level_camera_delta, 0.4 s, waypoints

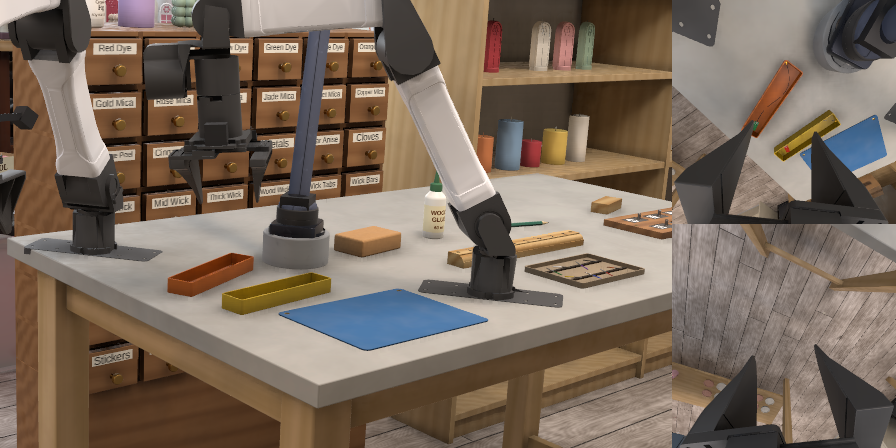R -414 317 1313, 1 100 4, 97 0 -25, 75. L -131 309 1513, 9 100 2, 100 -8 -3, 75. Camera 432, 1 22 98, 100 -5 0

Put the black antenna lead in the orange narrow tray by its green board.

done
